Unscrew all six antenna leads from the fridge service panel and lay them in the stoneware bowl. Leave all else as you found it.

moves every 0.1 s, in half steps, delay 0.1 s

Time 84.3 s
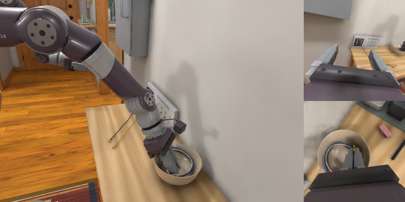C527 R525613358548585479459500409007e445519362 L435578489598518504505496400094e357508463

hold
hold
hold
hold
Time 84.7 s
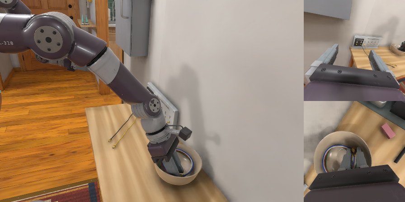C527 R526616357546587480459501409017e448521362 L435578489598518504505496400094e357508463

hold
hold
hold
hold
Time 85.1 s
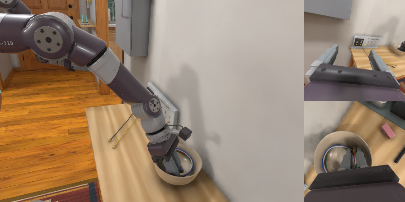C527 R526616357546587480459501409017e447521362 L435578489598518504505496400094e357508463

hold
hold
hold
hold
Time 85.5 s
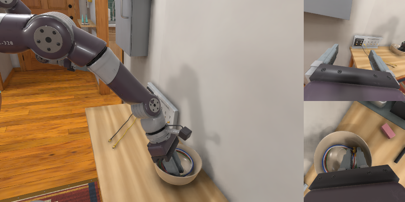C527 R526616357546587480459501409017e447521362 L435578489598518504505496400094e357508463

hold
hold
hold
hold
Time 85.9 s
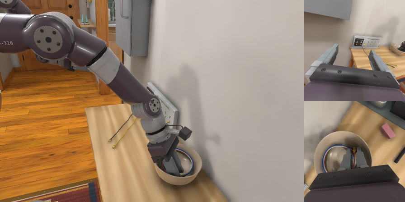C527 R526616357546587480459501409017e447521362 L435578489598518504505496400094e357508463

R496480499498500500500
R491458503498500498500
R482442513497496493500
R471434528496492489500
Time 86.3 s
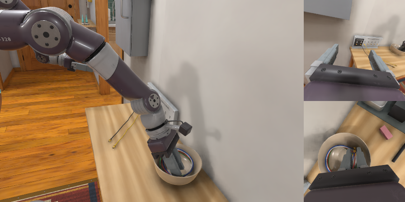C527 R526611357547586480459501409017e446518362 L435578489598518504505496400094e357508463

R464436551495484483500
R458444570493478481500
R460454587495478483500
R464464596496478485500
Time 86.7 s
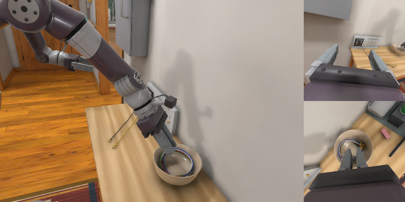C527 R519597368559579482469501405017e434508366 L435578489598518504505496400094e357508463

R471478603498478486500
R477488608498478488500
R480498610498478489500
R484506611500478490500
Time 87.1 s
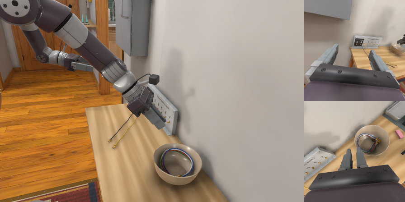C527 R514591390569571490485500401017e425507373 L435578489598518504505496400094e357508463

R486512611502478490500
R487514609501478492500
R485516609501478494500
R482516611501478494500
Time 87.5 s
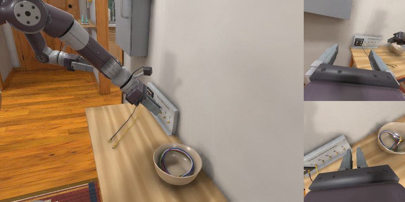C527 R512593414575567501501500400017e423513383 L435578489598518504505496400094e357508463

R478516610503478494500
R474516609503476496500
R471518609502472498500
R471522605504470501500
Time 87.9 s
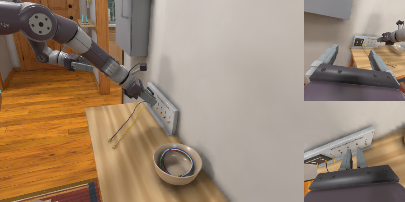C527 R508596438576564513517500401017e423520393 L435578489598518504505496400094e357508463

R482536586506476501500
R494548566508482501500
R503556543512488504500
R511554522515494506500
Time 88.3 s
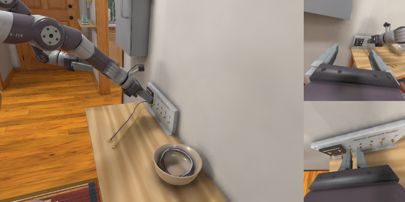C527 R505603458572564527533503406017e424529400 L435578489598518504505496400094e357508463

R511544510515498504500
R505532505512500504500
R502518500
hold
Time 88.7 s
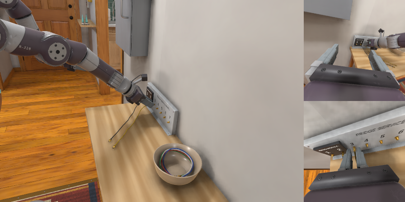C527 R507613462569564535535513407017e426539401 L435578489598518504505496400094e357508463

hold
hold
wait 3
R501502496
hold
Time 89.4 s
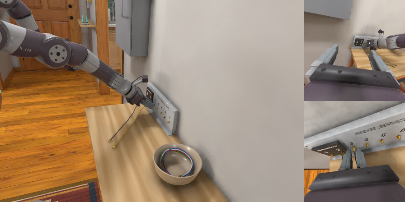C527 R508613462569564535535514407017e426540400 L435578489598518504505496400094e357508463

hold
hold
R502508500510500504500
R504514501515500506483
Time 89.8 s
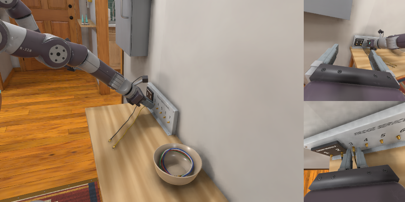C527 R508613462568563536535515407017e427540400 L435578489598518504505496400094e357508463

R502512498512500504500
hold
R501504496
R501504496498500500500
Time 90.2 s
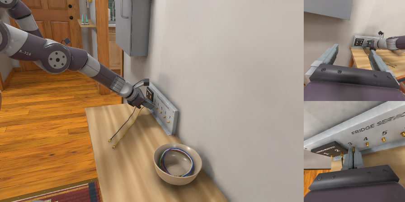C527 R508615462567562540534522409007e427544398 L435578489598518504505496400094e357508463

R501504494485500494500
R501504494472500487500
R501504492466500486500
R501504492464500486500
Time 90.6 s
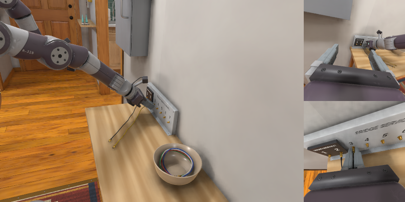C527 R509615462571564531535507407007e427542402 L435578489598518504505496400094e357508463

R501504492464500486500
R501504492468500487510
R501504494481500491505
R498500500494500497500
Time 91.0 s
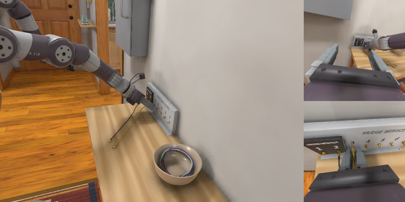C527 R509616461576563515534480408017e427542408 L435579489598518504505496400094e357508463

R497490506502500500500
R497480508506500503500
R500484498508500503500
R504496486508500503500
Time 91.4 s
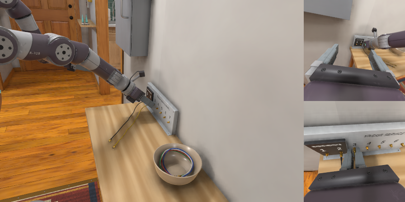C527 R509613462576563516534481408012e426541409 L435578489598518504505496400094e357508463

R504518485508500503500
R504536488506500503500
R498532498506500503500
R495510507508500501500
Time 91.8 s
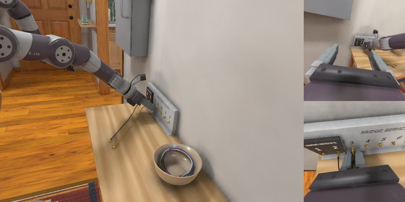C527 R509617461575564519535487407012e427542407 L435579489598518504505496400094e357508463

R494484509508500501500
R495466503506500503500
R501472494506500503500
R504492485508500503500
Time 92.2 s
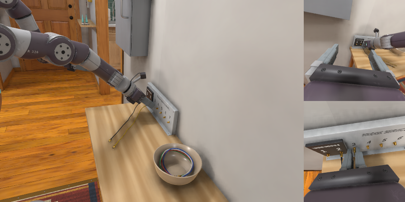C527 R509613462574564523535492407012e427540407 L435578489598518504505496400094e357508463

R504520486508500503500
R501538492506502503500
R498532500506502503500
R493510507506500503500
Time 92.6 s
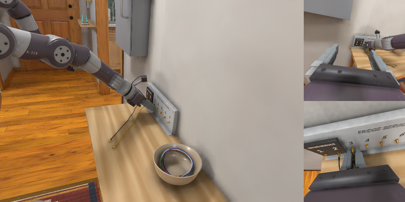C527 R509617461572564526535498406012e427542405 L435579489598518504505496400094e357508463

R493482507
R494466499502500500500
R500474490
R504494485
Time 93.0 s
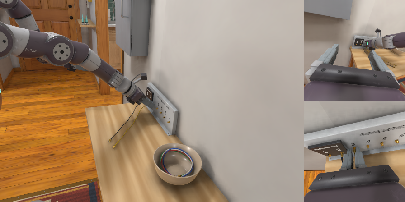C527 R508613462572564528535501406012e427539405 L435578489598518504505496400094e357508463

R506520487
R503538492
R498534500
R495510507
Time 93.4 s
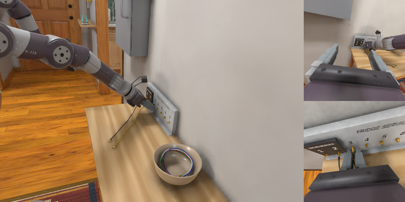C527 R509617461572564528536500407012e427542404 L435579489598518504505496400094e357508463

R495482507
R496464501
R502472490
R505494483
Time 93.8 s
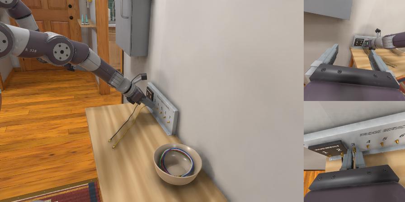C527 R509613462572564528535500406012e427540405 L435578489598518504505496400094e357508463

R504514486
R503522494
R499520496
R496508499
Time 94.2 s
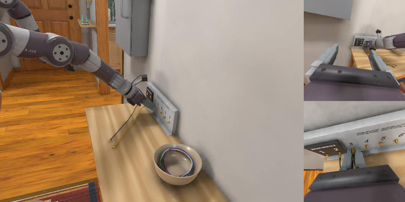C527 R509615461572564528536501407012e427540404 L435579489598518504505496400094e357508463

R496502499
hold
hold
R498502498500500500488
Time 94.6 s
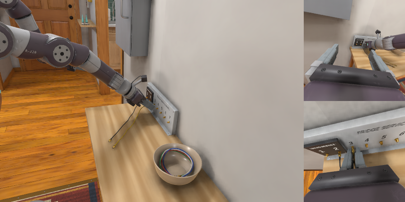C527 R509615461572564527535500406012e427541404 L435578489598518504505496400094e357508463

hold
hold
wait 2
R495502493
R489502492
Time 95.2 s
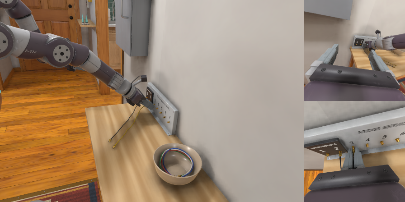C527 R508615462572564528536500407007e427541404 L435578489598518504505496400094e357508463

hold
hold
R498500498
hold
R496500497
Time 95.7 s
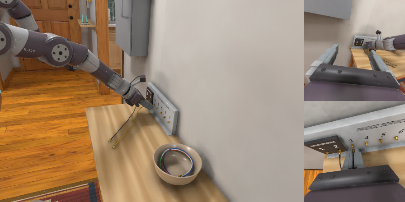C527 R507616461572564527535500406007e426540404 L435578489598518504505496400094e357508463

R487498492
R478494486
R469488477500502500500
R465484466
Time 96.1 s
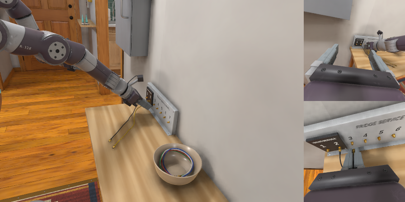C527 R504614459572564528535501406007e425539403 L435578489598518504505496400094e357508463

R465476452500506500500
R469468438500512500500
R473460429498516502500
R476454421498520502500
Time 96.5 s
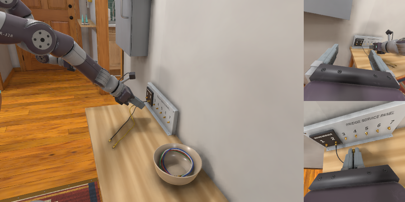C527 R496608449574563524530501405007e418530396 L435578489598518504505496400094e357508463

R481448414500526502500
R487442407500530502500
R491436405498532502500
R494432408498532500500
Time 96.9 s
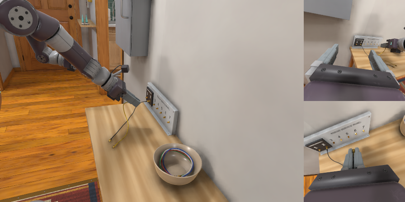C527 R492596431576564510512502401007e412516388 L435578489598518504504496400094e357508463

R494426412498532500500
R491422416498530502500
R488416423498528502500
R487412427498528500500
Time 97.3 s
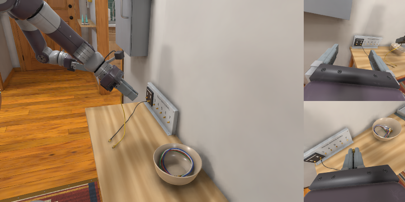C527 R490579413577564494491501400007e407502379 L435578489598518504505496400094e357508463

R489410431498530502500
R492410434500530502500
R502412436500526502500
R514414435498520500500
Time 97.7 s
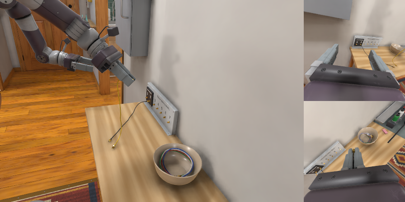C527 R488559399574564479472501404007e401491372 L435578489598518504505496400094e357508463

R525420435498516500500
R535426435500514500500
R547434435500510500500
R559444433498508500500
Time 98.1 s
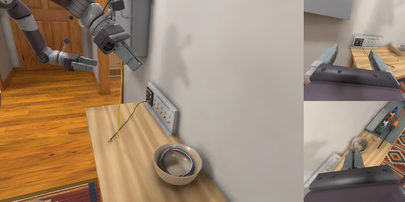C527 R494542385571565471461501408007e399484365 L435578489598518504505496400094e357508463

R570454432
R577466435
R581476436
R583484436
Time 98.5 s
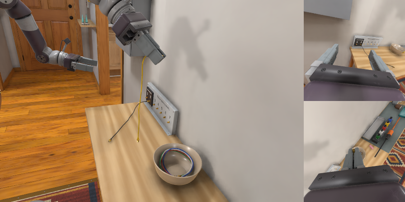C527 R509534371569565469459500409007e405483363 L435578489598518504505496400094e357508463

R578492442
R573498447
R564502455
R553504462
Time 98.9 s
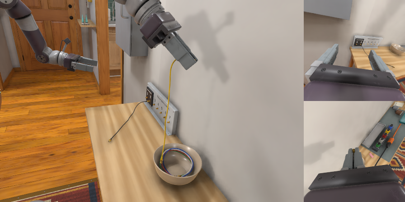C527 R525532358569565469459500409007e417486361 L435578489598518504505496400094e357508463

R539504472
R527504480
R521502485
R514502490
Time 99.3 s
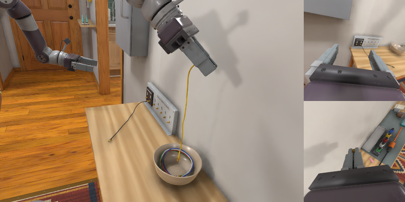C527 R534533353569565469459500409007e425490359 L435578489598518504505496400094e357508463

R505502495500500498500
hold
hold
hold
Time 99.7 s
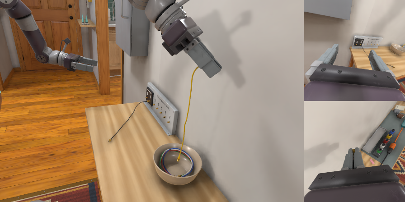C527 R535533352570564469459501409007e427491359 L435578489598518504505496400094e357508463

hold
hold
hold
R496500501
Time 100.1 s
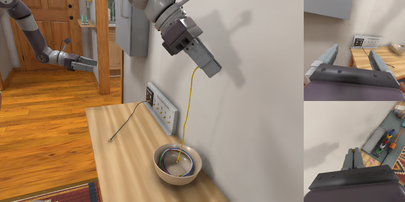C527 R535533352570564469459501409007e427491359 L435578489598518504505496400094e357508463

hold
hold
hold
hold
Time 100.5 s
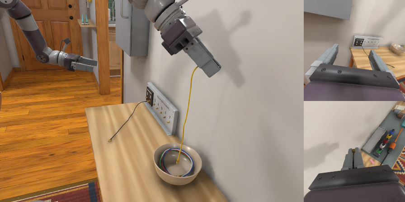C527 R535533352570564469459501409007e427491359 L435578489598518504505496400094e357508463

hold
hold
hold
hold
R494522497
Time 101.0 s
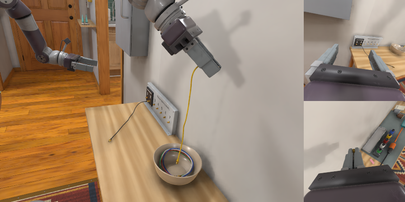C527 R535533352570564469459501409007e427491359 L435578489598518504505496400094e357508463

R493546493
R498562488
R509570481
R530568476
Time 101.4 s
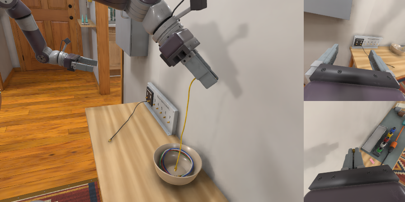C527 R535541351570564469459501409007e427493359 L435578489598518504505496400094e357508463

R548560477
R556558491
R553558509
R533556534
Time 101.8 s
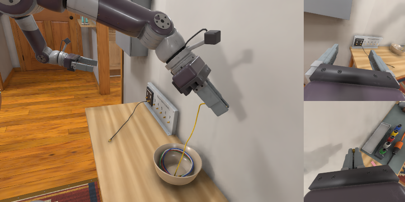C527 R544555346569565469459500409007e437502358 L435578489598518504505496400094e357508463

R509554556
R489550567
R478548572
R471552570
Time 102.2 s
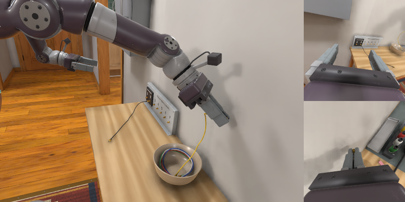C527 R548567356570564469459501409007e442512363 L435578489598518504505496400094e357508463

R463554565501500504500
R453556553503500507500
R441558539503500507500
R434558518503500507500
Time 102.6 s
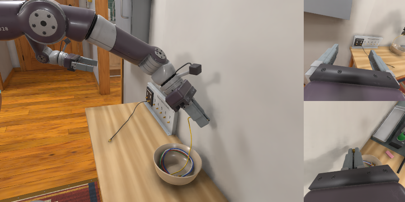C527 R541578371569566469459500409007e440515370 L435578489598518504505496400094e357508463

R432560495503500509500
R435564473504500511500
R444564457506500513500
R460566447507500517500
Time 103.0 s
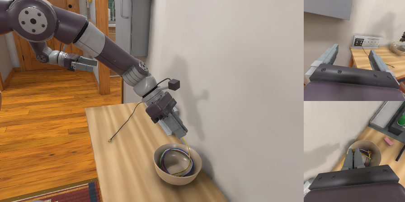C527 R527591371565570471459501409007e434515370 L435578489598518504505496400094e357508463

R477568442507500519500
R498570451509500522500
R514566464509500522500
R522556477507500517500
